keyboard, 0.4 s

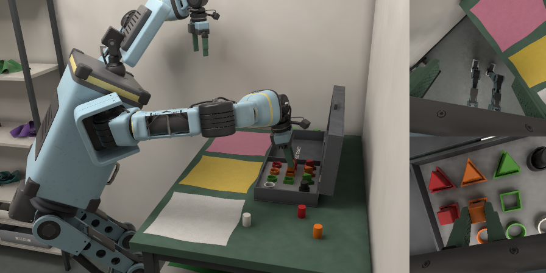R 267 637 1312, 25 96 -7, -30 1 -95, 21. L -33 325 1763, 0 100 0, 34 0 -94, 110. Base. Camera 718, -2 37 93, 100 5 0

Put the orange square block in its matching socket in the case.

R> d1 f10 s1 x6
